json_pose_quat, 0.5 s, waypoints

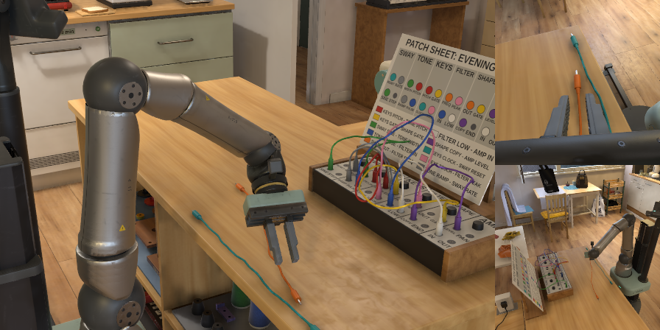R 342 -93 53, -19 -74 -64, -97 25 1, 21. Base. Camera -234 -982 677, 45 80 -39, 87 -49 0
{"arm": {"position": [0.342, -0.093, 0.053], "rotation": [0.335, 0.558, -0.714, 0.257], "gripper": 0.021}, "base": [0.000, 0.000, 0.000]}

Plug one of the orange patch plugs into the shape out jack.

{"arm": {"position": [0.330, -0.141, 0.018], "rotation": [0.334, 0.561, -0.712, 0.258]}}
